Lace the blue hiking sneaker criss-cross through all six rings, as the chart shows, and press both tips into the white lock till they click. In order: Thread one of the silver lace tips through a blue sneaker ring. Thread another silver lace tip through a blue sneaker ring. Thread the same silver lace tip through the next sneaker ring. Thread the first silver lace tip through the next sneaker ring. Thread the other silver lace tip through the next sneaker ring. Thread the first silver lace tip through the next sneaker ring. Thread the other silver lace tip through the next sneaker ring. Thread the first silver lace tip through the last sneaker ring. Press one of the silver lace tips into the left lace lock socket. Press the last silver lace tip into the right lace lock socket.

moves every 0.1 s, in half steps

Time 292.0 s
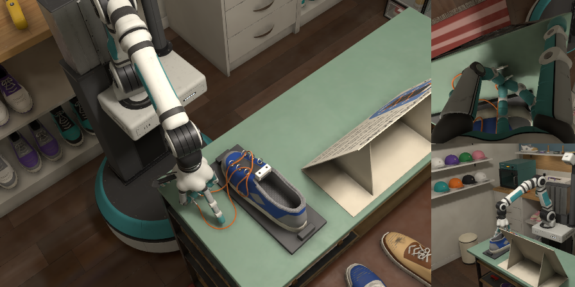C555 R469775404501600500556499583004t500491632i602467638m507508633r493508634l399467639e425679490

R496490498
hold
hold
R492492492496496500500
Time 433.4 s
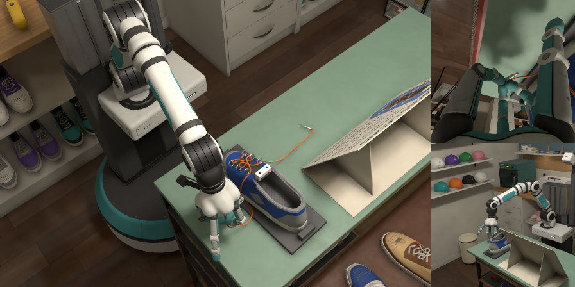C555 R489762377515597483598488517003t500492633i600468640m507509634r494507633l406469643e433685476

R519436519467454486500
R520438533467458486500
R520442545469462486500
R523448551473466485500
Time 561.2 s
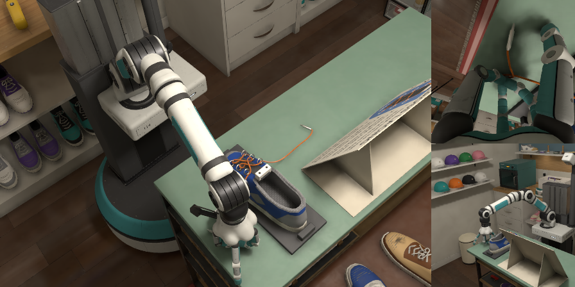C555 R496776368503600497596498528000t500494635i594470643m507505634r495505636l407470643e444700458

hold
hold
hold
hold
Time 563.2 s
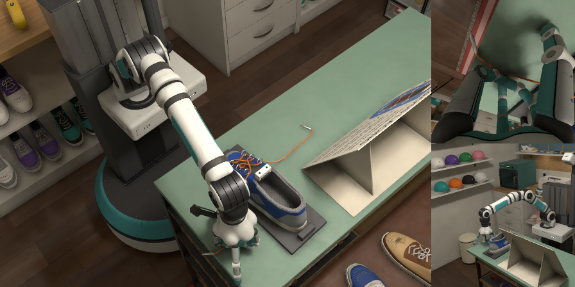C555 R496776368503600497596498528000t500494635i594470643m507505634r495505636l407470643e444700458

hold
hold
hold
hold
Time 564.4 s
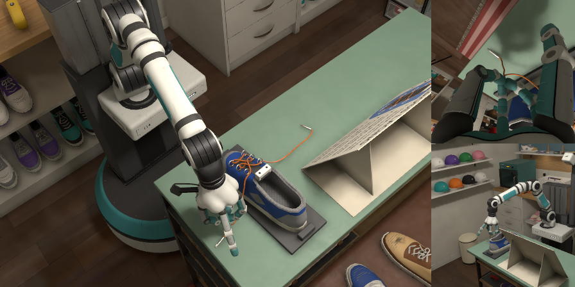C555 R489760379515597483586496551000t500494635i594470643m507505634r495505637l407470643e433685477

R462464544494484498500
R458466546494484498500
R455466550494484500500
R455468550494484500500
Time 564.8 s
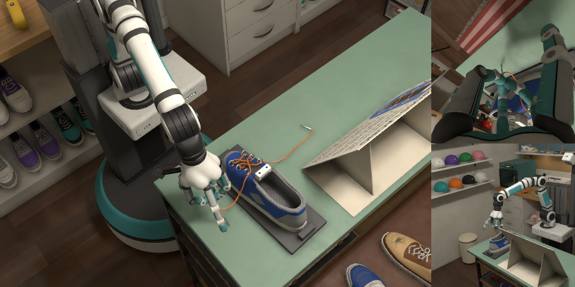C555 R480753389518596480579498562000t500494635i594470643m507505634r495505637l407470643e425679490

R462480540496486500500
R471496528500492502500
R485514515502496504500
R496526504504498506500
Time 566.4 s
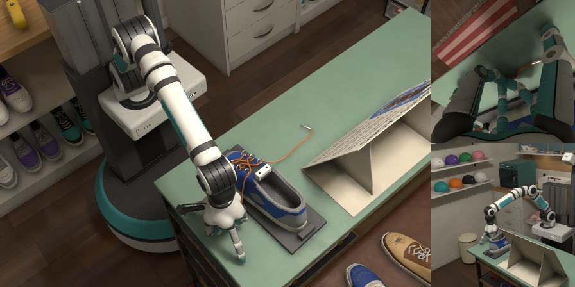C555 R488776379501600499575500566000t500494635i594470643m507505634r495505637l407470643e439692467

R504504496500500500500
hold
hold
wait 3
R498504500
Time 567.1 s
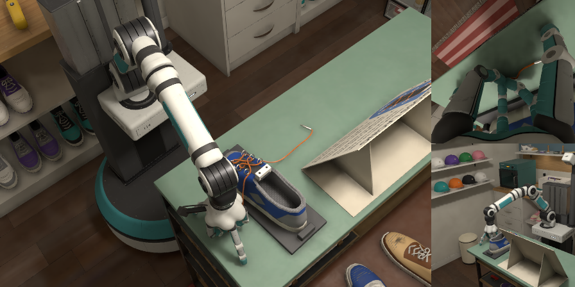C555 R489777379501600499575500566000t500494635i594470643m507505634r495505637l407470643e440693466

R498508500t500502495i505498497m497501497r503498496l495498497
R498508502t500494497i509497494m500505498r498505498l487495492
R498508502t500489499i510496494m503509500r496509497l486495491
R494506504t500490500i508497494m503508501r496509498l488496492
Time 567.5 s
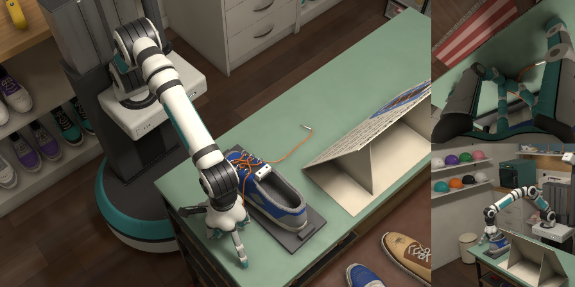C555 R489778379500600500575500566006t500489633i602467638m508509632r493508634l396466637e440693466

R490504509t500494500i507498495l491497493
R487502513i508498493m501502500r498502499
R485502517i511497491
R487502515i507498494
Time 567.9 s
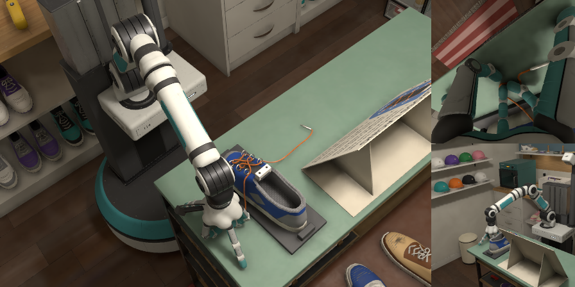C555 R486779381501600499575500566017t500483633i612464630m509513632r490513632l388464630e438691468

R489502513i502499498m502502501
Ri498500502
Rm503502503
Rm503502503
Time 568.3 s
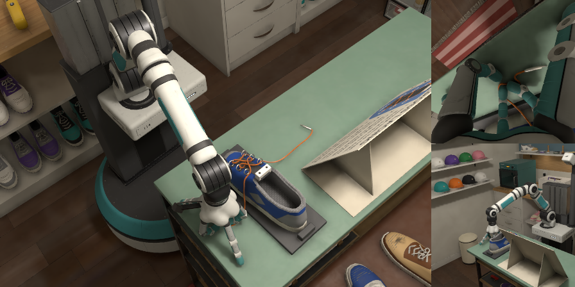C555 R485780383501600499575500566017t500483633i613463629m508513631r490513632l389464630e437690469

Rt500503500m500499502r502498500
Rt500505500m499497502r503496500
Rt500505500
Rt500505500m499497501r503496500
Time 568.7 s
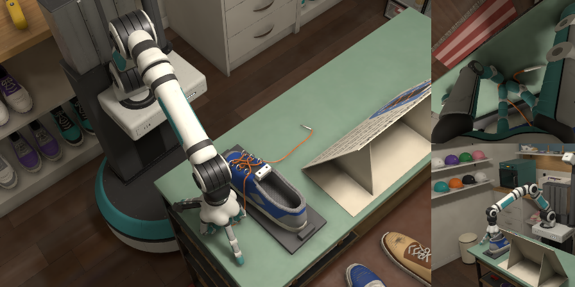C555 R485779383501600499575499566009t500488633i613463629m507511632r492510633l389464630e437690469

Rt500505500m498497501r503496500
Rt500505500m498497501r503496500
Rt500505500m498497501r504496500
Rt500505500m498497501r505495501
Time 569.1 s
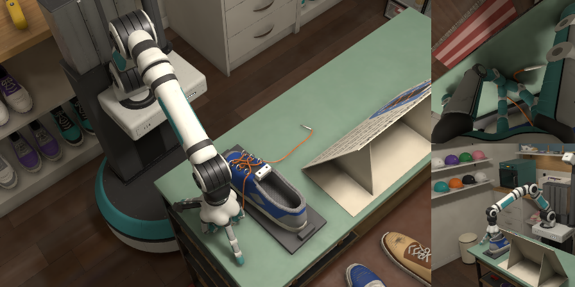C555 R485779383501600499575499566000t500494633i613463629m506507632r494506634l389464630e437690469

Rt500505500m497497501r505495501
Rt500506500m496496502r506494500
Rt500501498m495495501r503498498
Rt500503497m497498498r503498498
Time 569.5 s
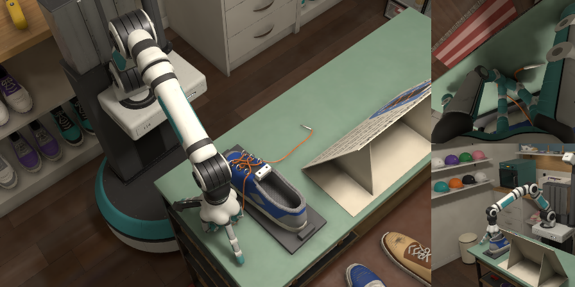C555 R485778383501600499575499566000t500494636i613463629m505505636r494505637l389464630e437690469

Rt500507493i499501501m496496495r506495495l500500499
Rt500510492i496502504m494494494r508492494l503501502
Rt500508493i497501503m495495495r506494495l501500501
Rt500500496i499500501m499500497r502500496l496499497
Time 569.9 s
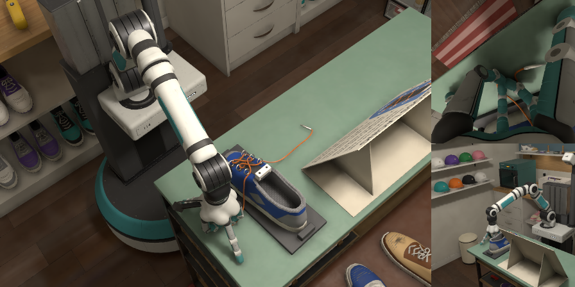C555 R485779383501600499575499566000t500494635i610464632m506505634r495505636l393465634e437690469

Rt500492497i502499498m503507499r496508500l496499497
Rt500489498i503499497m505509500r495509498l496499496
Rt500490500m505509500r495509499l497499497
Rm505508501r497507499
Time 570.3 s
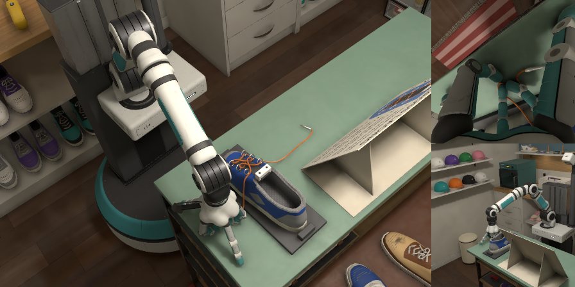C555 R485780382501600499575499566013t500484632i611464630m508510631r491512633l389464631e437690469

Rm504507502r498505499
Rr500501500
R498494502m503504503
R498484504500502500500
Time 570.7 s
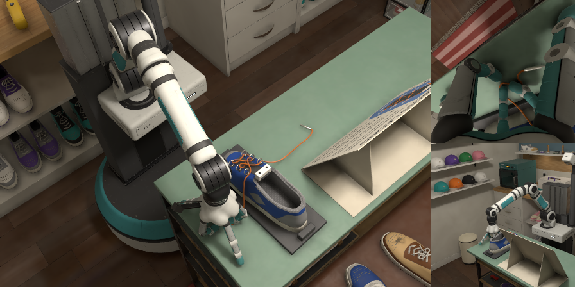C555 R485779383501600500575499566020t500483632i611464631m511515631r490515632l388463629e437690469

R497466516498512498500m502502503r500499500
R494448536494528494500m499499501r500499500
R492448546494534492500m498497499
R494460540496530494500
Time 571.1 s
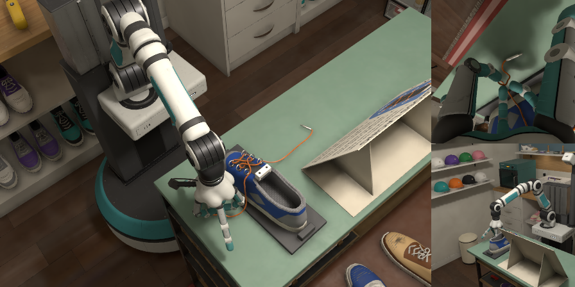C555 R484769390505600495587498550020t500483633i611464631m511516633r490514632l387463629e433684478

R495478524498520496500
hold
hold
hold
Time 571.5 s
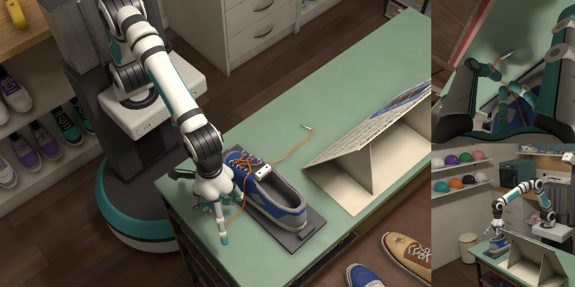C555 R484768392505600494589498545019t500483633i611464631m510515633r490514632l387463629e431682482

hold
hold
R490508501502500502500t500502500m499499500r501499500
R482520501504502504500t500501499i501500499
R476534499506502506500t500503498i499500501m498497498r502498498l504501504
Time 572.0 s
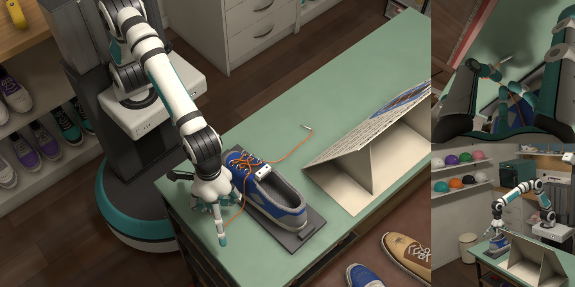C555 R482770392504600496590498544017t500484632i611464631m510514633r490513632l387463629e431683481

R472542499506502506500t500500501i502499498m500499500r499500500l500500499
R478538499504500504500t500501499i501500499m499499499r501499499l501500501
R488528501502500502500t500502499i498501502m499499499r501498499l503501502
R494518502t500500501i501500499m500500501r500501500l498499498
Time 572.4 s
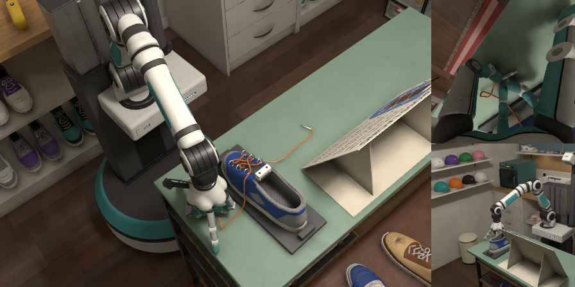C555 R478778392501600499590500543014t500485631i611464631m509512631r491512631l390464632e432684478

R498510500t500501500i500500499m499499500r500499500l498500498
R498504500t500502499i497501502m499498499r501499499l504502503
Rt500500501i503499497m500500501r500500501l498500498
Rt500500501m500500501
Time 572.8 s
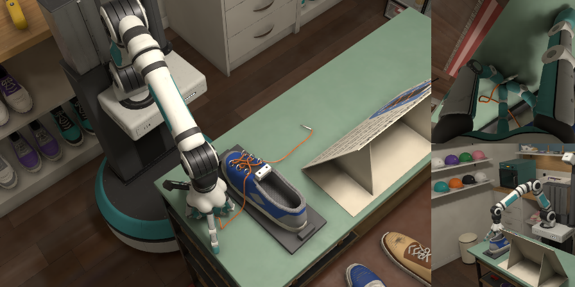C555 R478780392500600500590500543012t500487631i609465633m508511631r492512631l391465633e432684478

Rt500503501m498497501r502498501
Rt500504501i503499497r502497501
Rt500504500m497496500r503496500
Rt500505500m497496500r503496500
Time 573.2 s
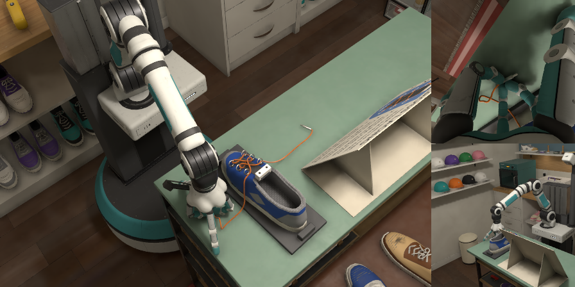C555 R478780392501600499590500543007t500489632i611464631m507509632r493510633l388464629e432684478

Rt500501500m499500500r503496500
Rt500499500m500501500r504496500
Rr505495501
Rt500501499m498499499r501499499
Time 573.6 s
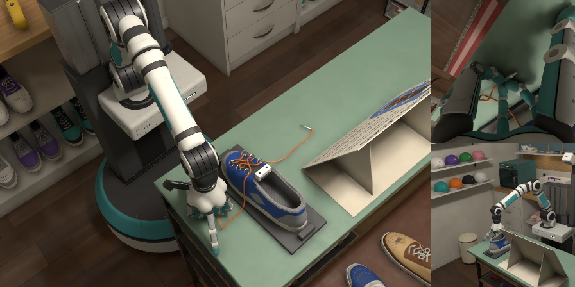C555 R478779392501600499590500543005t500490633i610464631m507509633r494507634l387464629e432684478

Rt500504498i501500499m497497498r502499497l502500502
Rt500505497i497501502m496496497r502499496l505501504
Ri495501504l506502505
Ri495501504l506502505
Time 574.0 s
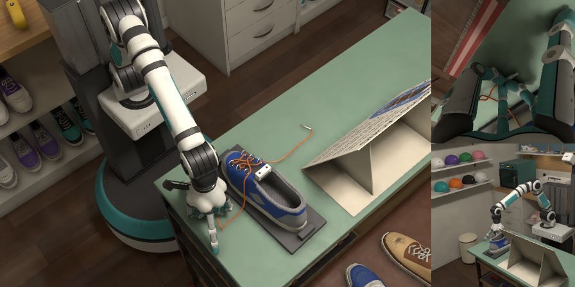C555 R478779392501600499590500543003t500491632i608465633m507509633r495506632l390464632e432684478

Ri495501504m497497497l506502505
Rl506502505
Rl506502504
R500496502498500498500l506502504
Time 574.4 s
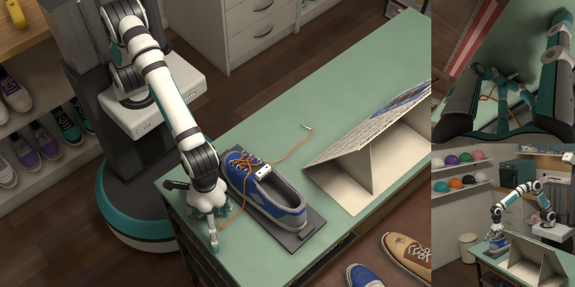C555 R478779392500600500590500543003t500491632i607465635m507509633r495506632l394466635e432684478

R500488502496500496500l506502504
R498478502494500494500i496501503l506502504
R496470500494500492500l506502504
R496472502494500492500l506502504
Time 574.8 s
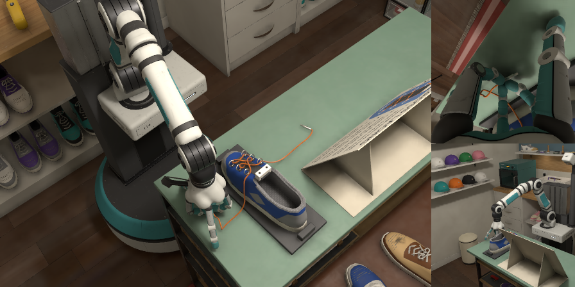C555 R478775392504600496590499543003t500491632i601467639m507509633r495506632l402468640e430683481

R498480502i501500499
hold
hold
Rl501500500
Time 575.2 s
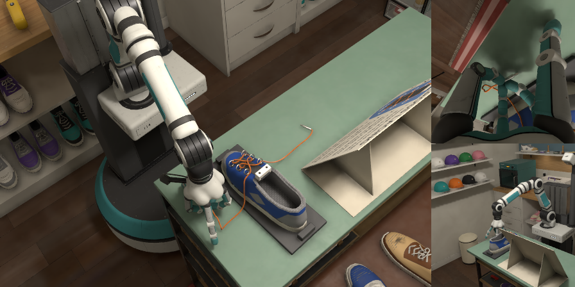C555 R478773392505600494590498543003t500491632i598468641m507509633r495506632l407470643e429682482

hold
hold
R496482492496500498500
R491464482490500497500
R486438471484500495500
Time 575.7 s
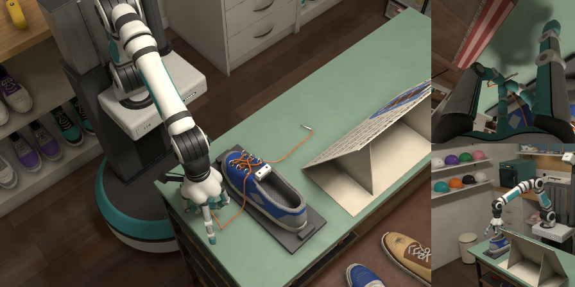C555 R477768389507599489590498543003t500491632i598468641m507509633r495506632l407470643e428681484

R484418459478500493500
R482410455476500491500
R482410455476500491500
R482406453476500491500
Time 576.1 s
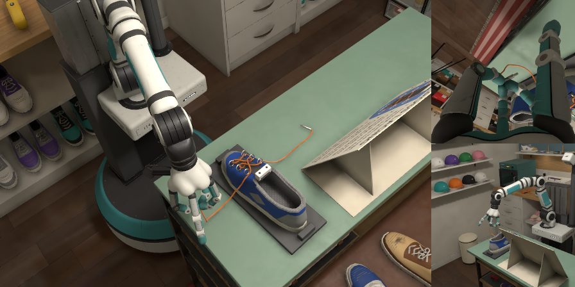C555 R474750380512596474590500543003t500491632i598468641m507509633r495506632l407470643e425679489

R482404453474500493500
R486404455474498493500
R496402462474492493500
R517402479476482497500
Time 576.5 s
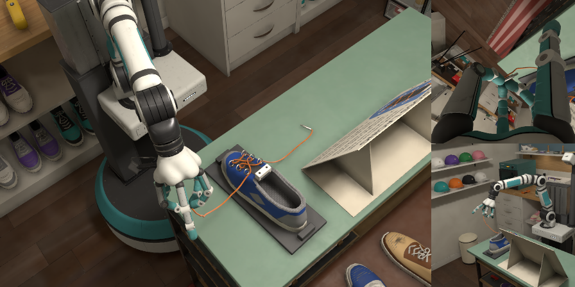C555 R472729369518588456589504546003t500491632i598468641m507509633r495506632l407470643e422678491

R538402498478470503500
R557402511478462507500
R567402517477458511500
R567406519477460511500
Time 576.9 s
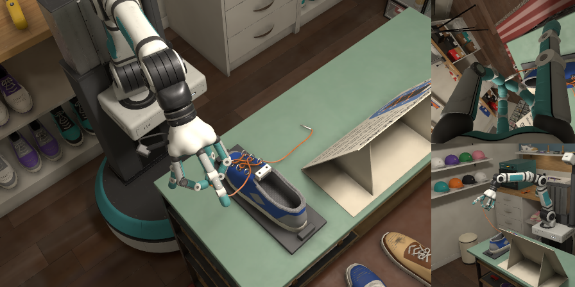C555 R486704371528580447570521568003t500491632i598468641m507509633r495506632l407470643e424678492

R565410519479462511500
R569414520479460511500
R575424524479460511500
R584444530480462509500
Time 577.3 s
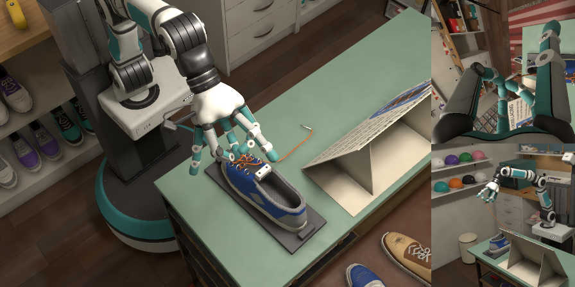C555 R503687375537575444545538581003t500491632i598468641m507509633r495506632l407470643e428680489

R592464533484466509500
R592482531488468507500
R587494525490472507500
R572510500494480504500
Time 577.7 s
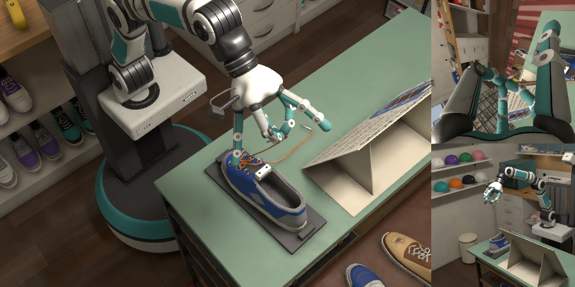C555 R523684381544573447523548585003t500491632i598468641m507509633r495506632l407470643e436682485

R555530475498490502500
R542546454
R533550446500500500500
R527548451502502500500
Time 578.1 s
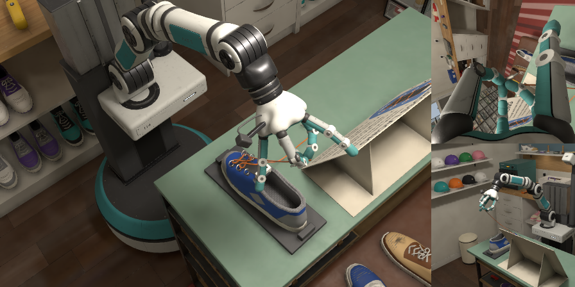C555 R533694371544574449520547586003t500491632i598468641m507509633r495506632l407470643e445689475

R522546461506506498500
R511542483512512495500
R500540504516520491500
R491536522519526487500
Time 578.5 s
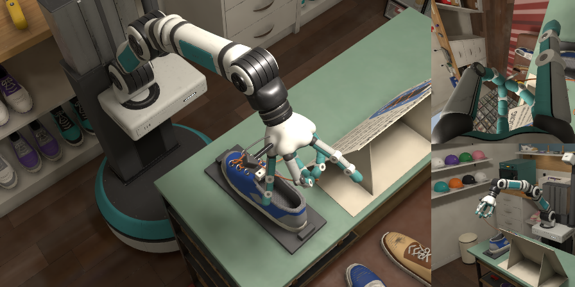C555 R536704369542576451532537587003t500491632i598468641m507509633r495506632l407470643e448693471

R486536533521528487500
R484534533523528489500
R484534531521526489500
R483530529520524491500
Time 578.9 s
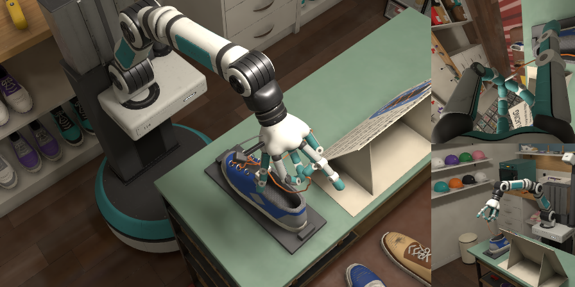C555 R533712376540580456553519583003t500491632i598468641m507509633r495506632l407470643e443688478

R481524529518522493500
R481522527516520495500
R481520525514518495500
R481520523514518495500
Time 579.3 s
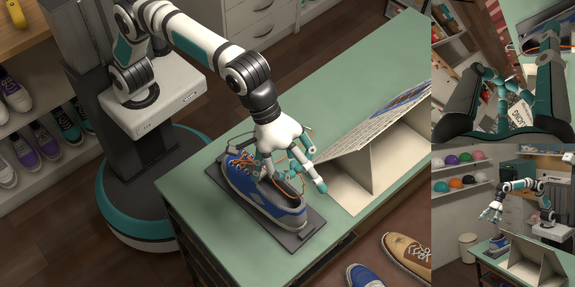C555 R529718382537583459566508575003t500491632i598468641m507509633r495506632l407470643e440685482

R479522523514520497500
R479522525512516497500
R479522525510512497500
R477522523
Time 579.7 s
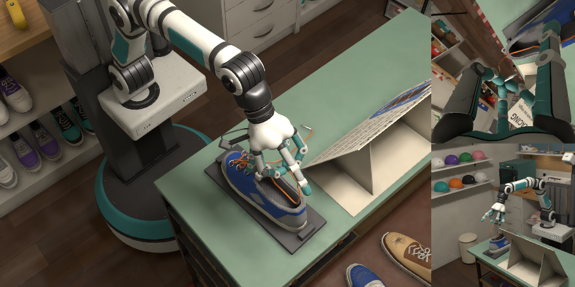C555 R525723387534586462574500567003t500491632i598468641m507509633r495506632l407470643e437682486

R475524521
R475522521500498502500
R475522521
R477524521498498500500
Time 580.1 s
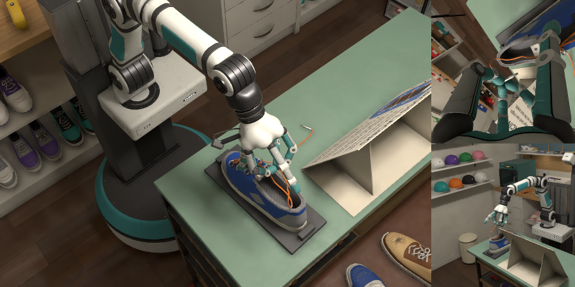C555 R520729392534586462573501568003t500491632i598468641m507509633r495506632l407470643e432680491

R477522519
R475520517498498498500
R475518515498500498500
R479514513498500498500
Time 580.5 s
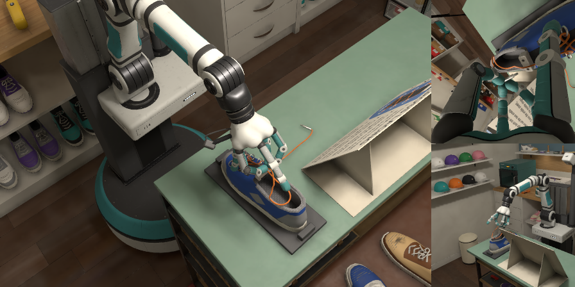C555 R515733395535585461573501568003t500491632i598468641m507509633r495506632l407470643e427678497

R486508509
R492504502
hold
hold
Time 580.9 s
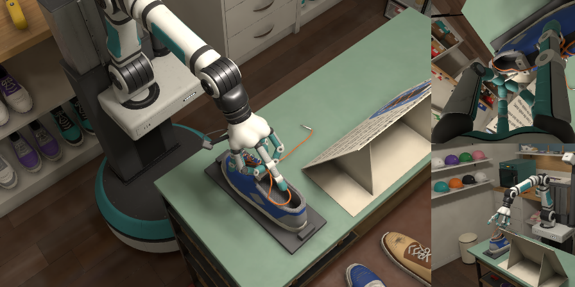C555 R514735396536585460573501569003t500491632i598468641m507509633r495506632l407470643e426677498

hold
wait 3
R492502504494500494500
R487508511487498491500
R479514519477496483500
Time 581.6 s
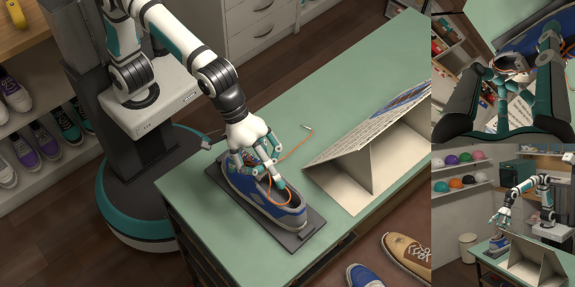C555 R513736397539581457572502569003t500491632i598468641m507509633r495506632l407470643e423677501

R473522521471494477500
R473524519475496479500
R481524513481498485500
R488524507490498493500
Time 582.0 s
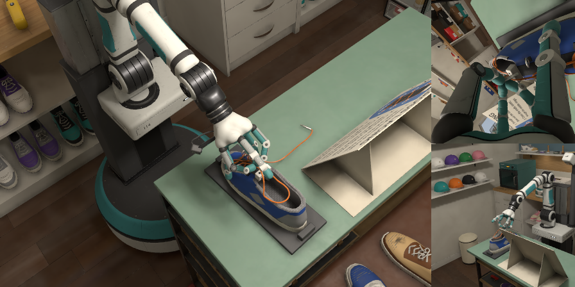C555 R509741400551566444571505571003t500491632i598468641m507509633r495506632l407470643e414676512

R492520500
R494514498
R496510500500500500500
R498504500
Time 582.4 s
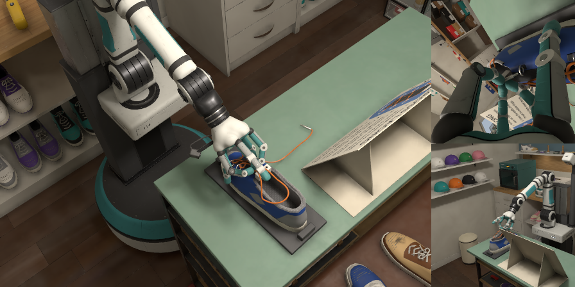C555 R508744400552564444570505571003t500491632i598468641m507509633r495506632l407470643e414676512

hold
hold
hold
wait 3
R496500500500504500500
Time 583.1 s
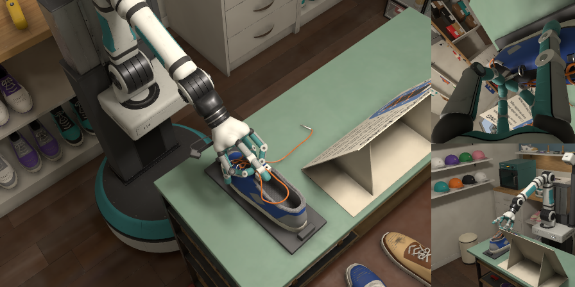C555 R508744400552564443571505571003t500491632i598468641m507509633r495506632l407470643e414676512

R496502500500510500500
R494502502500516500500
R492504502500520502500
R492508502500522502500
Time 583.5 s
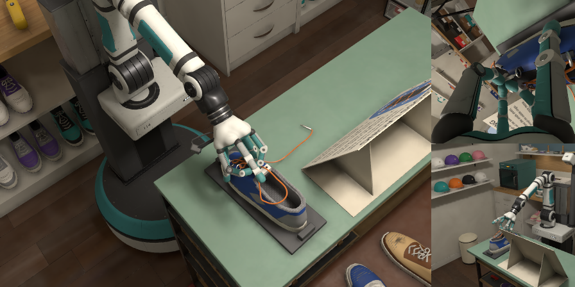C555 R507746401543565437579506561003t500491632i598468641m507509633r495506632l407470643e414676512

R492510502504518502500
R492510500510512503500
R492510500514506505500
R494510502518500503500
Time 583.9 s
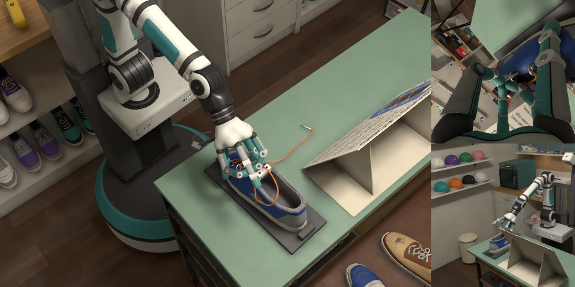C555 R505748401537571440583504555003t500491632i598468641m507509633r495506632l407470643e415676510

R496506502520494499500
R496504500516492499500
R496502500510494499500r502498498
R498500500t500502499i506498496m498497498l498499499
